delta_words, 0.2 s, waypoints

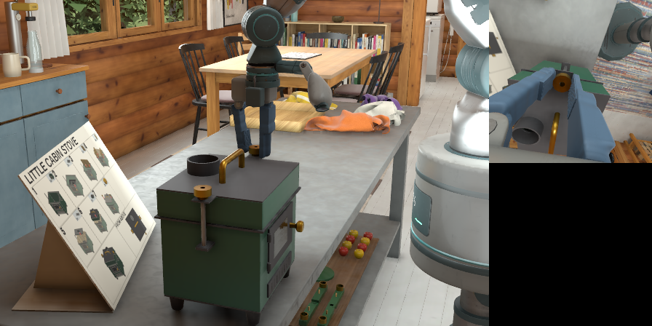R 35 336 1204, 0 100 1, 90 0 -44, 27. Base. Camera 590, 0 29 96, 100 0 0

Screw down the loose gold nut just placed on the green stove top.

R left 5 near 5 cw 29 close 26 B500500500
